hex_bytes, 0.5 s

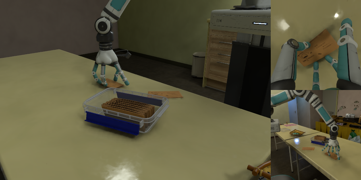R -136 334 939, 0 100 0, -75 0 -66, 62, tips 0 -39 146, 101 -33 140, 22 32 146, -23 32 146, -95 -31 142. Camera 357, -1 38 92, 100 3 0

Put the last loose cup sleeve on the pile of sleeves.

93278B6A08038026D57AD8007B67FE82E7F37DC82883F8007E08388007937D87A4
